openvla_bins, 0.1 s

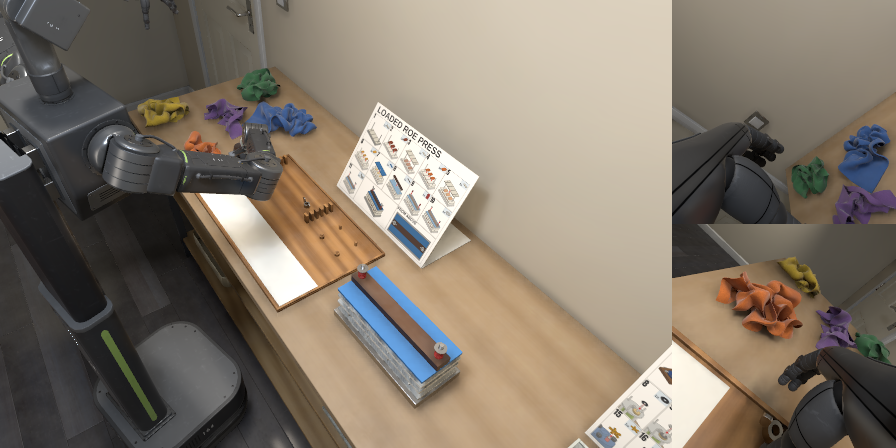R -299 -189 1634, 0 70 71, -54 -60 59, 65, tips 13 -1 105, 20 75 105, 5 79 105, -8 33 55, -17 33 50. L -518 -609 1482, 15 60 79, -73 61 -32, 81, tips 13 10 103, 18 -89 104, 3 -90 105, -11 -90 102, -24 -88 86. Base. Camera 1082, 0 -70 -71

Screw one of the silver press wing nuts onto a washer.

128 128 128 128 128 128 140 128 131 128 128 124 128 128 125 128 128 128 128 128 128 128 128 128 128 128 128 128 255 128 128 128 128 128 128 128 128 128 128 128 128 128 128 128 128 128 128
